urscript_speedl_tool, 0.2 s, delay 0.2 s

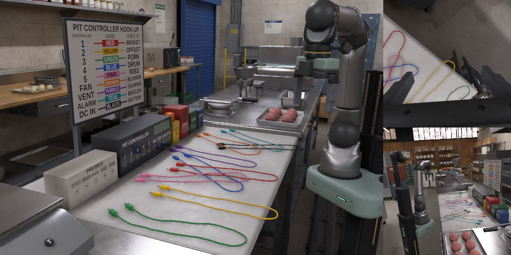R 324 172 896, 0 100 0, 39 0 -92, 110. Camera 478, 0 26 97, 100 -1 0

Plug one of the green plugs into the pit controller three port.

speedl(in_tool([-0.143, -0.054, 0.080, 0.06, -0.25, 0.21]), a=5)
rq_move(78)
